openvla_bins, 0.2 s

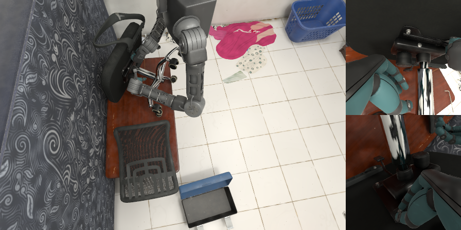R -264 -417 1371, -56 -47 68, -34 88 33, 0, tips 15 35 124, 16 56 126, 6 44 67, -10 41 59. L -201 -237 1330, 52 -33 79, 83 -3 -56, 22, tips 15 -29 124, 21 -66 126, 4 -66 125, -12 -66 122. Base. Camera 1839, 1 -34 -94

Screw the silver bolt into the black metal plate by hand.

128 127 128 87 112 129 0 128 129 127 128 128 128 128 129 127 128 129 128 128 128 128 128 128 128 59 128 128 128 128 128 128 128 128 128 128 128 128 128 128 128
